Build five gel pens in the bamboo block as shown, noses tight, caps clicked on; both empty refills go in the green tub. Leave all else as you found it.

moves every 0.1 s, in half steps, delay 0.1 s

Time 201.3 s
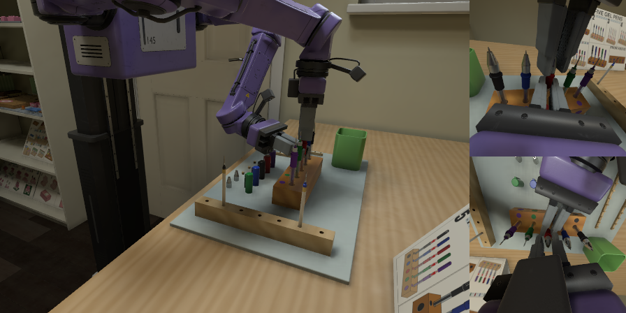C522 R541550410500600500508500600020e472479365 L542559408574521436434500425012e526478484

R500500500500446500500
hold
hold
R500500500
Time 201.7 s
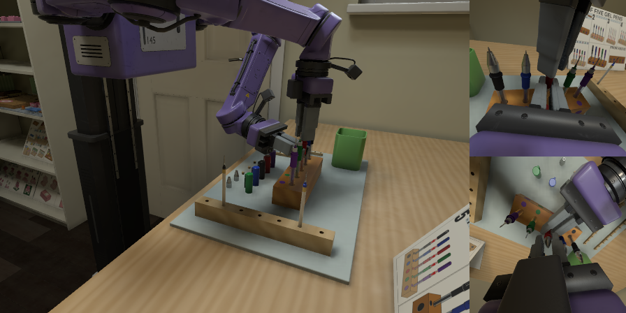C522 R541550410500600500475500597020e471482364 L542559408574521436434500425012e526478484

hold
R500500500500500500480
hold
hold
hold
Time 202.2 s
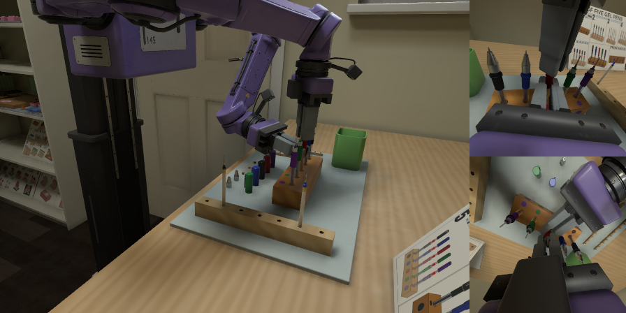C522 R541550410500600500475500597011e471482364 L542559408574521436434500425012e526478484

R500500500501506498500
R500500500501542498500
R500500500500588500500e498486499
R500500500500622500500
R500500500500634500500
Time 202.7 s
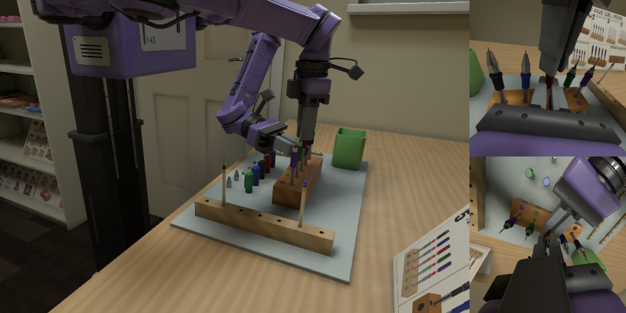C522 R541550410500600500497500600011e471481364 L542559408574521436434500425012e526478484

R500500500500634500500e504464508
R500500500500636500500
R500500500499636502500e505470511
R500500500499636502500
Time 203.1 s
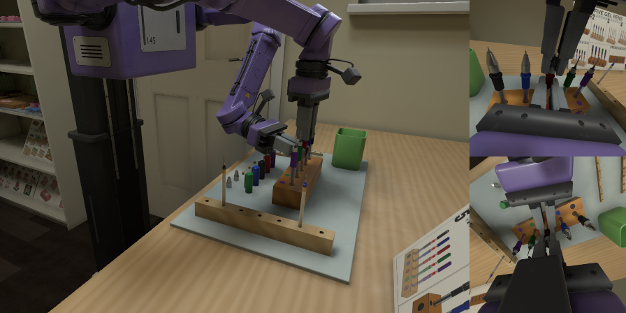C522 R541550410500600500571500570011e472475365 L542559408574521436434500425012e526478484

R500500500500636500500e505470511
R500500500498636499500
R499500502500636500500e504466515
R499500502499636502500
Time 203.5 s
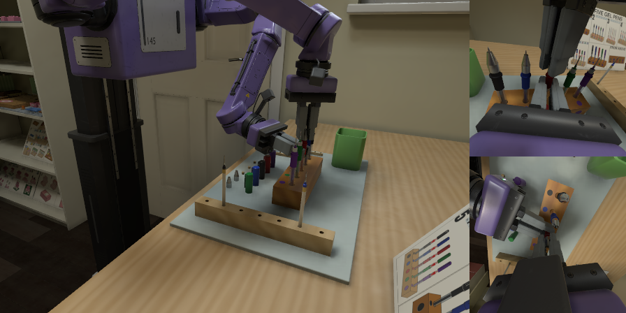C522 R541550410500600500600500494011e473469367 L542559408574521435434500425012e526478484

R500500500499636502500e505464521
R500500500499636502500
R500500500500636500500e505464523
R499500502500636500500
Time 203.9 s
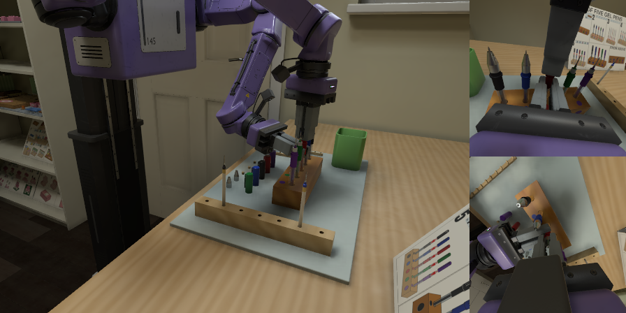C522 R541550410500600500562500422011e474462371 L542559408574521435434500425012e526478484

R499500502500636500500e504462530
R499500502499636502500
R499500502500636500500e504464535
R500500500500632500500
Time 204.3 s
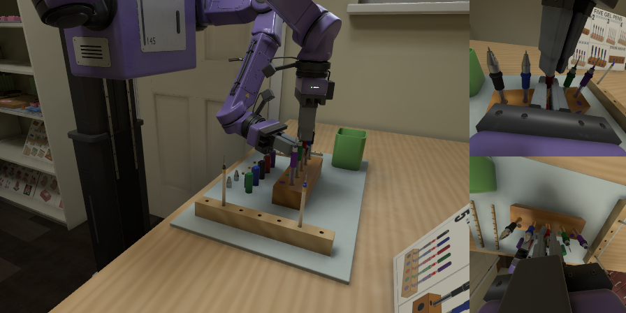C522 R541550410500600500484500401011e474455376 L542559408574521435434500425012e526478484

R500500500500472500500
hold
hold
hold
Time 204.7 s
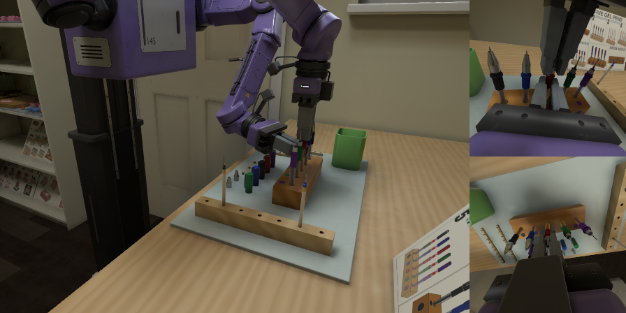C522 R541550410500600499467499406012e475454378 L542559408574520436434500425012e526478484

hold
R500500500500538500500
R500500500500578500500e503482520
R500500500500608500500
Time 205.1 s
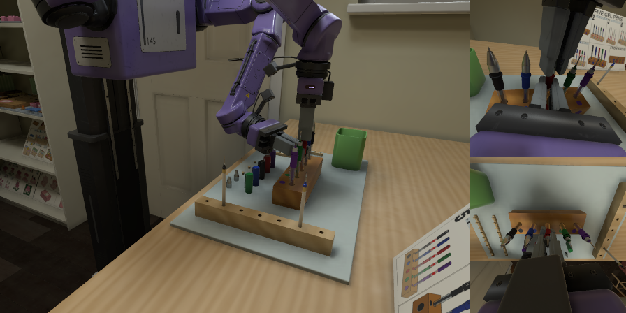C522 R541550410500600500472500404012e475454378 L542559408574521436434500425012e526478484

R500500500500612500500
R500500500500612500500e505472538
R500500500500610500500
R500500500500596500500
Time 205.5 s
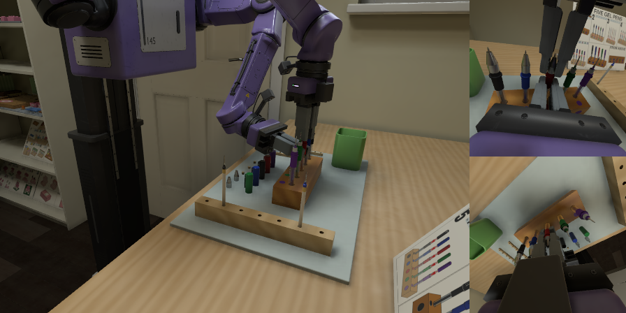C522 R541550410500600500418500442011e475449384 L542559408573521435434500425012e526478484

R500500500500574500500
R500500500499542502500e501494516
R500498500499520502510 L500500500500500500512
R500500500500504500509
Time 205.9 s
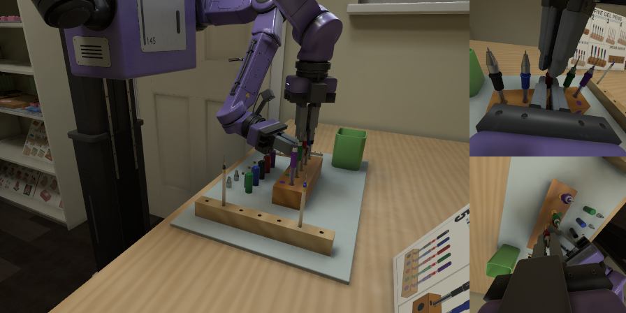C522 R541550410500600500401500487012e476446389 L542559408573521435434500425012e526478484

hold
hold
R499500502500500500500
hold
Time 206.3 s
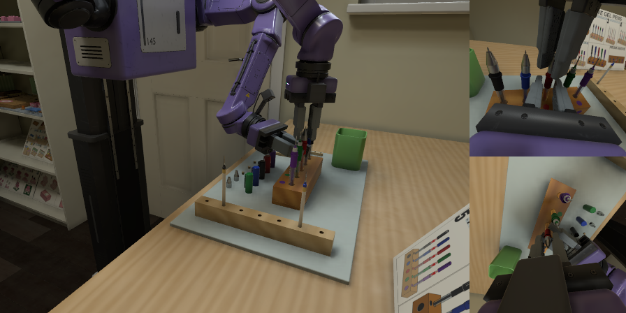C522 R541550410500600500401500490021e476446389 L542559408573521435434500425024e526478484

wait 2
R500490500500478500500 L484496516
R500478500500454500500 L468494534
R500462500500422500500e486500468 L470488567
R496452499500398500500e481502457 L487486591
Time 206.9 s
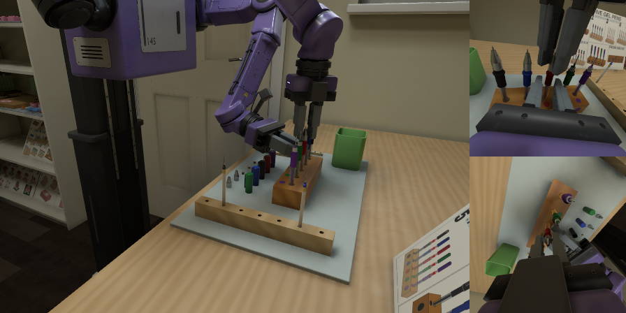C522 R541549410500600500402500478021e475446388 L540558411573521435434500425024e526477484

R483448503500382500500e473500449 L517486608
R467452506500378500503e467496447 L537488610
R447470509500378500500e462498443 L543490592
R431492510500378500500e463504442 L534492566
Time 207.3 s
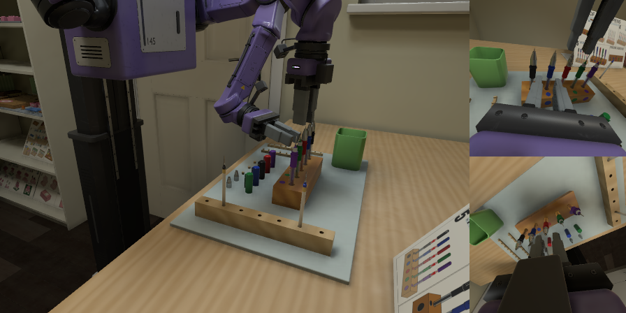C522 R538540410500600500436500423021e471445380 L540556428573521435434500425024e528470490

R422508513499378502500e465514443 L517496534
R420514512499378502500e466520444 L508498513
R420514512500378503500e467524447
R420514512500378503500e465528446
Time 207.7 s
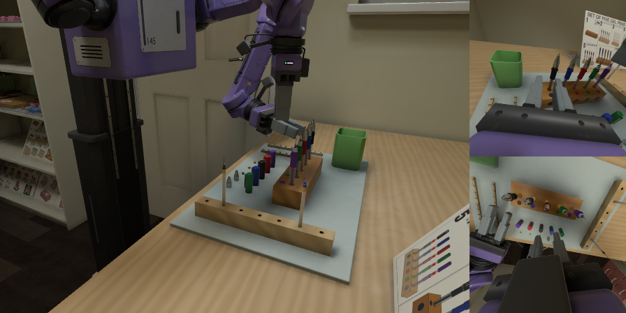C522 R525540412500600499506499400024e464447369 L544555436573521435434500425024e530467494

R422520513502378501503e469532451
R425528513500378500500e474542454
R436542511500378500500
R447554509499378502500
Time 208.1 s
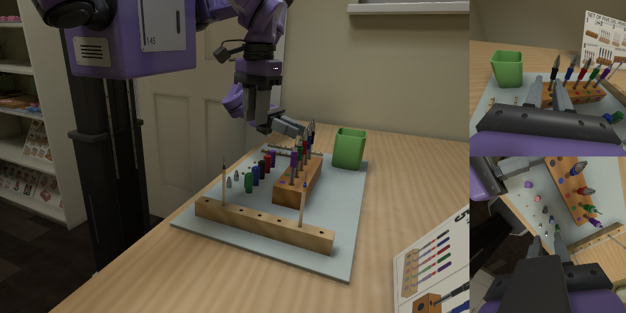C522 R512543414500600500573500432027e458452360 L544555436573521435434500425024e530467494

R464568506499376502500e505564476
R478574504500376503500e508570479
R489578502502378501500e512574487
R496576499502378501500e510568490
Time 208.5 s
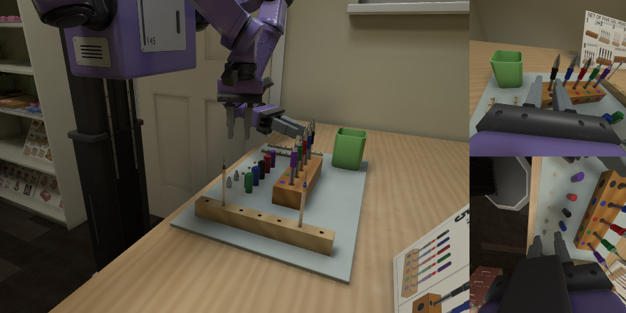C522 R504554416500600499600500501027e458463356 L544555436573521435434500425024e530467494

R498568499501378498500e507560493
R500556500501380498500e507552497
R500542500501398498500e502538497
R499530502500422500500e503532500
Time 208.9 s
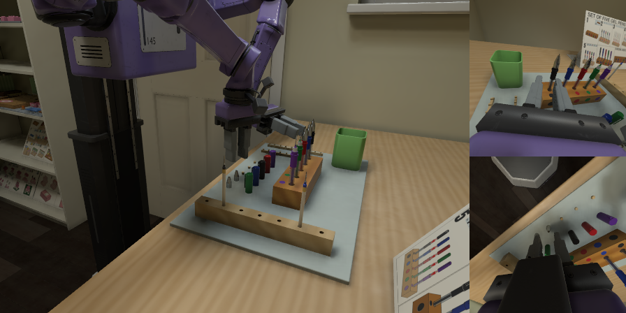C522 R504566415500600500573500569027e460474354 L544555436573521435434500425024e530467494

R500516500500454500500
hold
hold
R500498500
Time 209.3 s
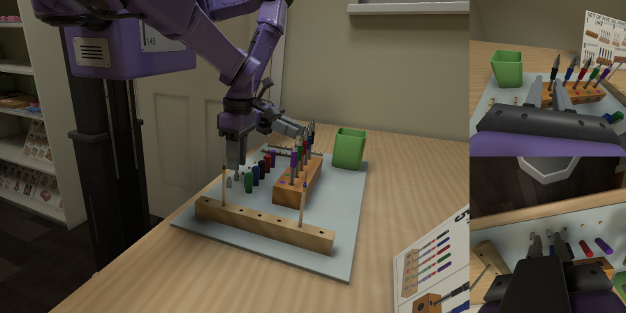C522 R504571416499600500543500590027e460478354 L544555436573521435434500425024e530467494

hold
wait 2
R500518503
R501536506
R501548506
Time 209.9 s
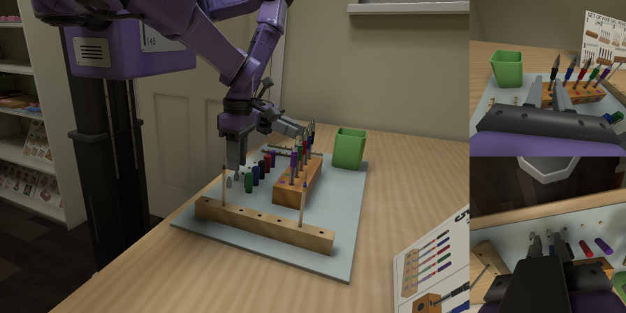C522 R504572416500600500543500590027e460478354 L544555436573521435434500425024e530467494

R500544503
R499530502
hold
hold
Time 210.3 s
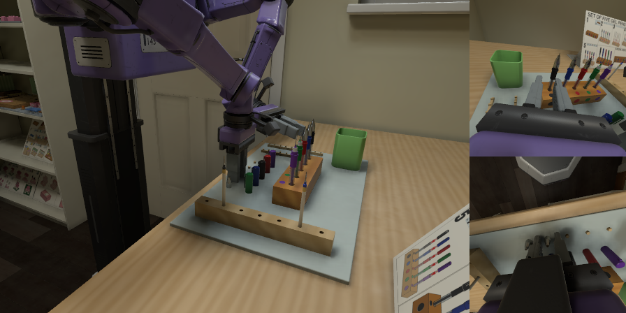C522 R504579416499600500544500590027e463482356 L544555436573521435434500425024e530467494

R500498500501500498473
hold
hold
R500500500
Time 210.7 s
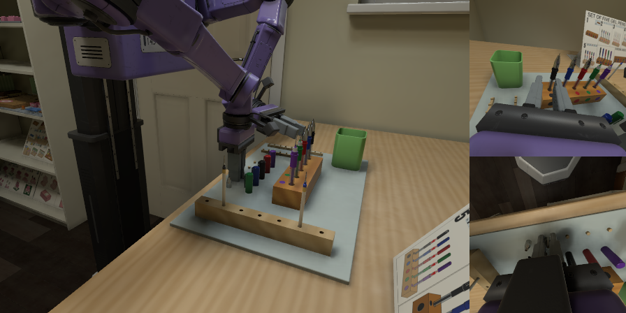C522 R504579416500600500544500590012e462483356 L544555436573521435434500425024e530467494

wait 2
R500482500500496500500e496494495
R500458500500490500500e490480493 L498500499
R503426500498482499500e485460490 L492500484
R507404497499474502500e484448491 L483502466
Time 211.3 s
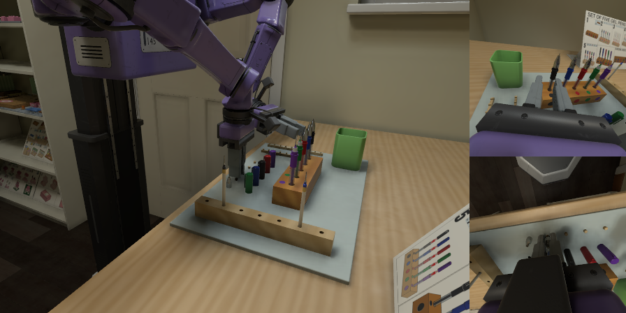C522 R504575416500600500540499591012e462482355 L544555436573521435434500425024e530467494

R523392489499470502500e483448493 L468506438
R539390479499470502500e481452492 L459508417
R559398469499470502500e490458500 L450510401
R571406462500470500500e498466506 L449510395
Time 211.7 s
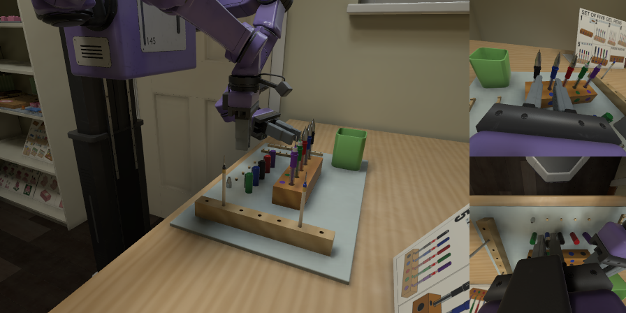C522 R508556414500600500524500597012e458473353 L539556425573520435434500425024e528470489

R581416459500470500500e506478509 L454512396
R586426458500472500500 L466508402e484554471
R591452455500472500500 L491508427e497548493
R593478456500472500500 L511506454
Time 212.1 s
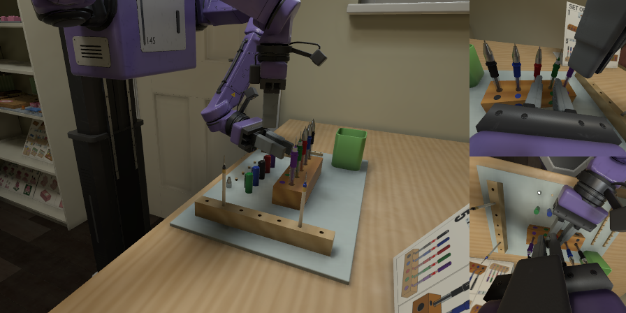C522 R522541407500600500506500600012e459468355 L531558407574520435434500425024e523478481

R578500462500476500500 L518506478
R559504473498480499500
R530504485 L501500498
hold
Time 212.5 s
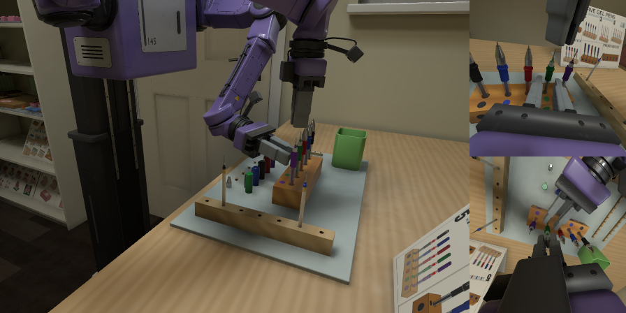C522 R536540400499600500491500600012e464470358 L534559402573521435434500425024e524483481

hold
hold
L502500501
R500502500
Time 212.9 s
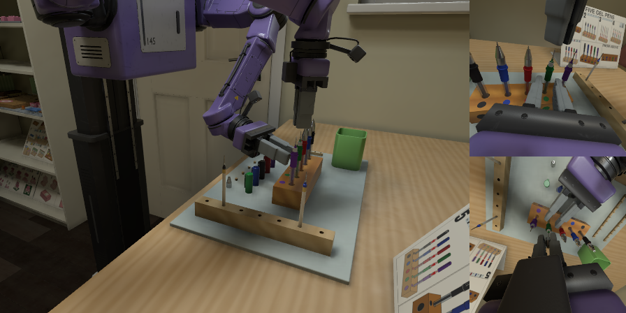C522 R536540400500600499491501600012e465470359 L534559402573521435434500425024e524483482

R500504503
R499508504502500501500 L500500500
R499510504 L501500498
R500512503 L505500496
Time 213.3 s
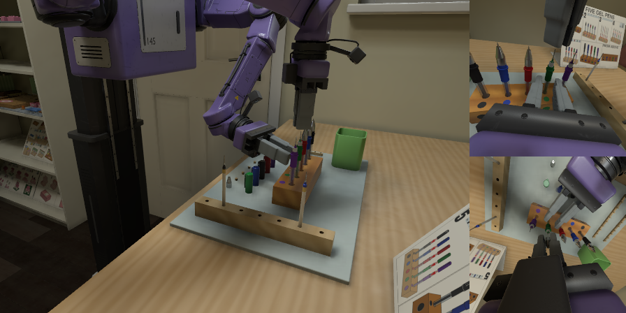C522 R536541400500600500491500600012e465471359 L534559402573521435434500425024e524483482

R500514500 L506500495
R500514500 L507500493
R500514500 L506500495
R500514500 L508498496
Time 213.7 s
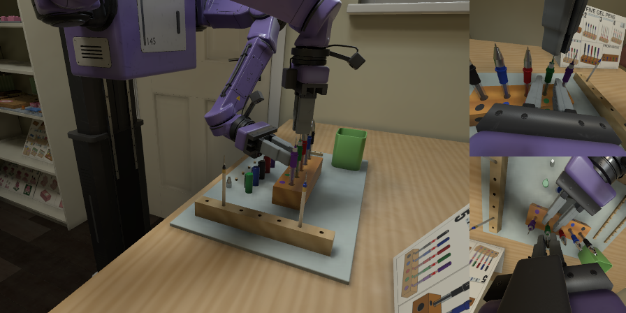C522 R536544401500600500491500600012e465472359 L535559401573521435434500425024e524483482

R500514500 L508498496
R500514500 L506500495
R500514500 L506500495
R500514500 L506500495
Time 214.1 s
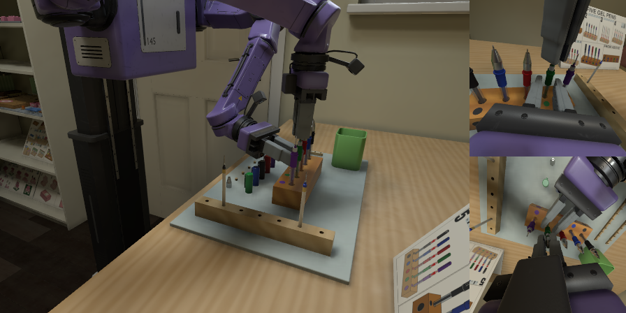C522 R536546401500600500490500600012e466473359 L536559400573521435434500425024e524483482

R498514499 L507498493
R500512500 L506500495
hold
hold
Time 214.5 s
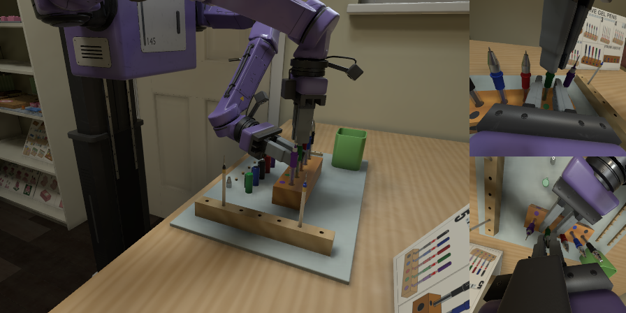C522 R536549400500600500491500600012e466474359 L537559399573521435434500425024e525484482

hold
hold
L500500500500500500476
hold
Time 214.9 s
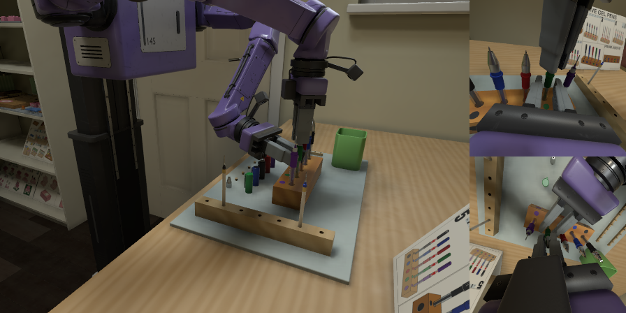C522 R536549401500600500491500600012e466474359 L537559399573521435434500425024e525484482

hold
hold
R500500500500520500500e498500499
R500500500500564500500
R500500500500606500500e501478506
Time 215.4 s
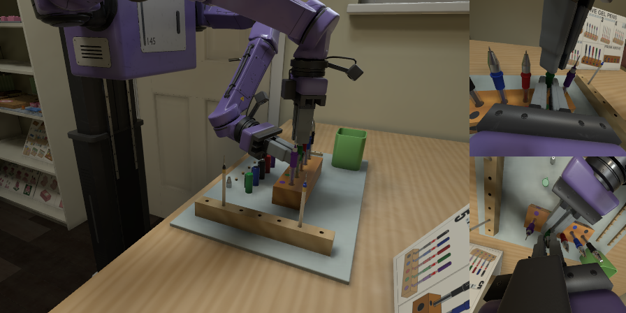C522 R536549401500600500493500600012e466474359 L537559399573521435434500425012e525484482

R500502500498630499500
R500502500498634499500e505470511
R500500500497636500500
R500500500500636500500e507468515
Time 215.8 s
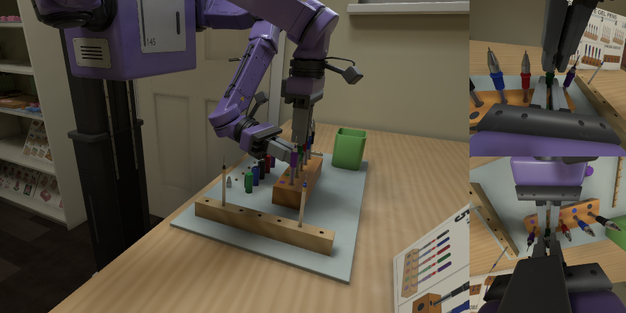C522 R536549401500600500559500581012e466469361 L537559399573521435434500425012e525484482

R500502500500636500500
R500500500500636500500e504464518
R498502499499636502500
R498502499499636502500e508466523
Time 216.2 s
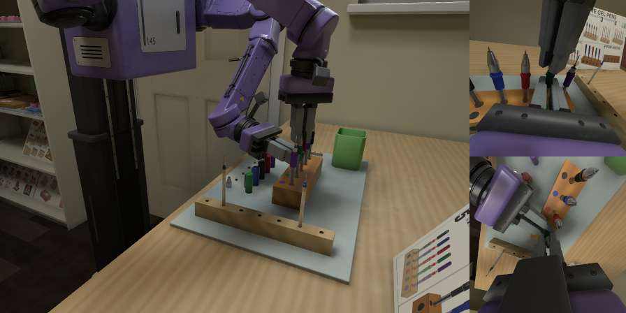C522 R536549401500600500599500510012e467463364 L537559399573520435434500425012e524484482

R498502499499636502500
R498502499499636502500
R497500500499636502500e508460533
R497500500499636502500
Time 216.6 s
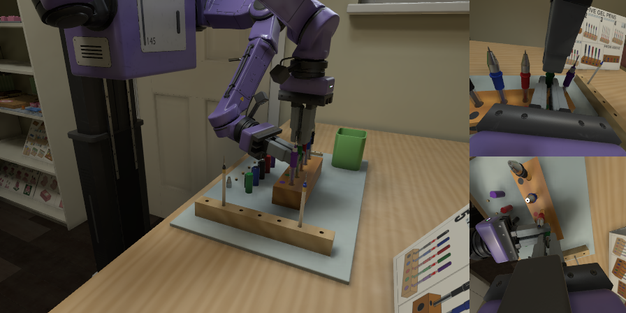C522 R536549401500600500574500433012e469456368 L537559399573520435434501425012e524484482

R497502500499636502500
R497502500499636502500e509464543
R497502500499634502500
R498502503500634500500
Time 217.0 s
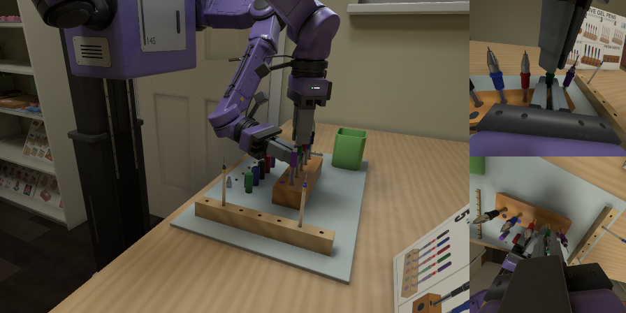C522 R536549400500600500500500400012e470449375 L537559399573520435434500425012e524484482

R498502503500634500500e508466550
R498502503500636500500
R498502503500636503500
R498502503500636503500e509476556
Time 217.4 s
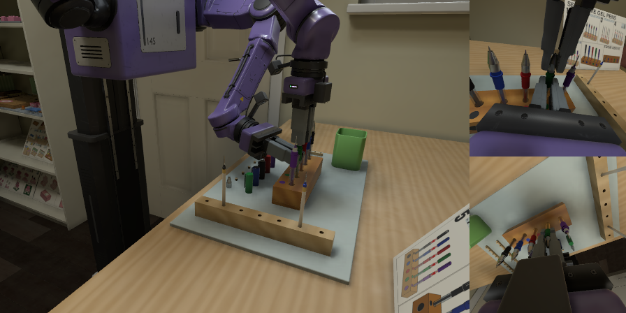C522 R536549400501600500426500432012e471443384 L537559399573520435434500425012e524484482

R498502503499636502500
R498502503500624500500
R498500503500602500500
R498500503500572500510
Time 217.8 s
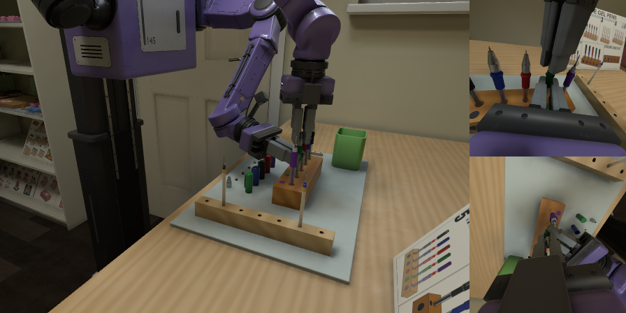C522 R536549400500600500400500509012e473439394 L537559399573520435434500425012e524484482

R498500503499540502508
R499500502
R502500501500502500500
R500500500500478500500e497504483
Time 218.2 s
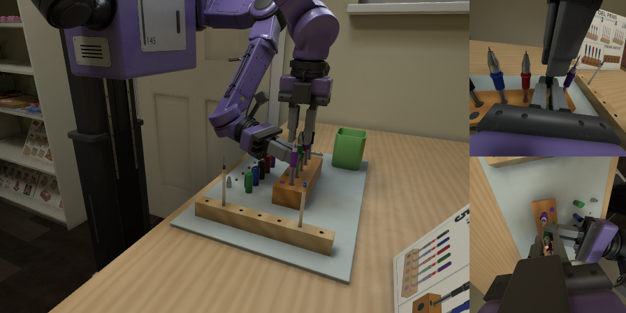C522 R536549401500600500409500541022e474438399 L537559399573521435434500425012e524484482

R500500500500434500500
R500500500500392500500
R500500500500370500500
R500500500502364501500e491522437
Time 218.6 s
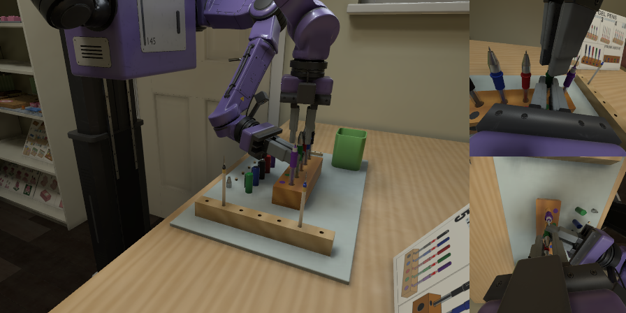C522 R536549401500600500400500510020e473439394 L537559399573521435434500425012e525484482

R500500500502364501500
R500500500502364501500
R500500500501364498500e489530443
R500500500501364498500
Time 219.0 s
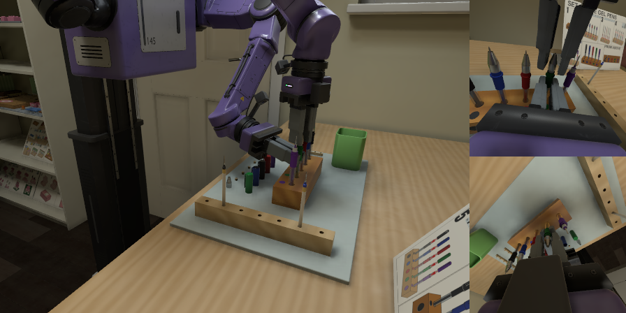C522 R536549401499600500426500433020e472443384 L537559399573521435434500425012e525484482

R498500499500366500500e489538446
R500500500500366500500
R500500500500366500500
R500500500500364500500e492540460
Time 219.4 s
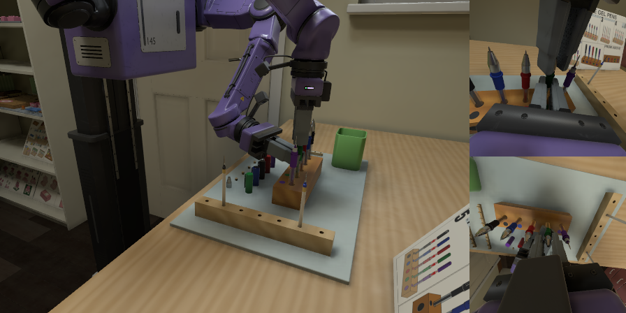C522 R536549401500600500500500400020e470450374 L537559399573521435434500425012e525484482

R500500500500364500500
R500500500500364500500
R500500500500364500500e492540470
R500500500500364500500
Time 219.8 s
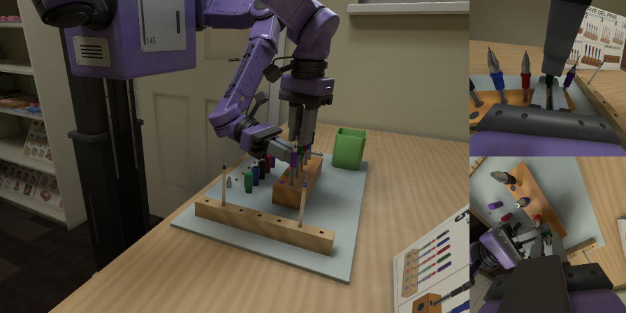C522 R536549401500600500574500433020e469456368 L537559399573521435434500425012e525484482

R500500500500364500500
R500500500500366500500e493540478
R500500500500366500500
R499500502500364500500
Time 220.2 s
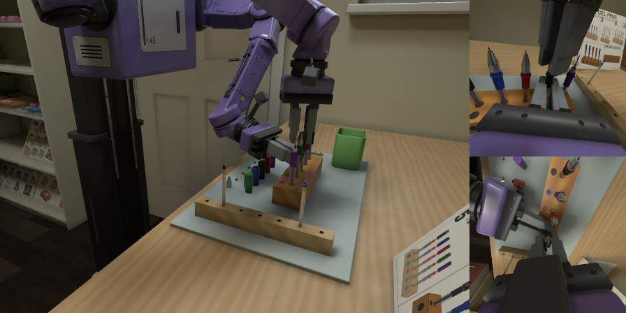C522 R536549400500600500599500510020e468463364 L537559399573521435434500425012e525484482

R500500500500364500500e496538485
R500500500500364500500
R500500500500364500500
R500500500500374500500e494534488
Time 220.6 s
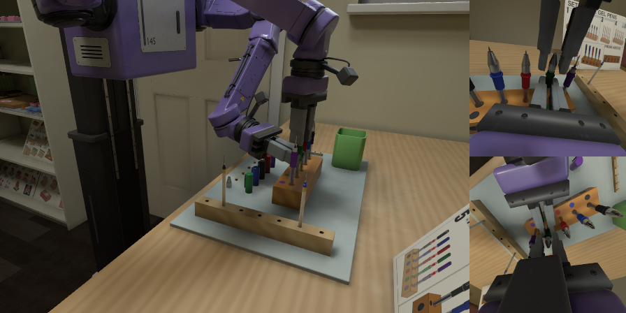C522 R536549401500600500559501580020e467470361 L537559399573521435434500425012e525484482

R499500502502396501500
R500500500502428501500
R500500500500462500500
R500500500
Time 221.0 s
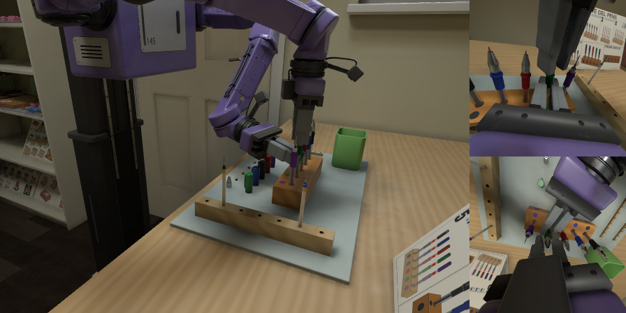C522 R536549401499600500497500600020e466475359 L537559399573521435434500425012e525484482

hold
hold
R500498500500502500480
hold
